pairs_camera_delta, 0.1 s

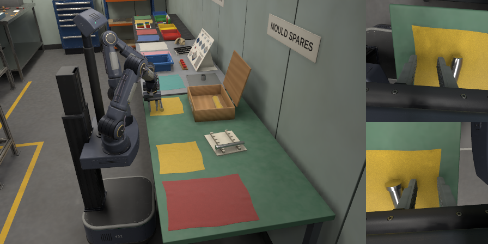R -194 -84 1972, 2 86 51, -99 9 -12, 33. L -214 -162 2088, 2 86 51, 99 -9 12, 34. Base. Camera 948, -2 -86 -51

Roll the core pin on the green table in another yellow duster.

R: position x=+0 y=+4 z=+1 | L: position x=+0 y=+13 z=+3 rotation rx=+0.0 ry=+0.0 rz=+0.0 | base forward=+0 left=+0 turn_left=+0.0
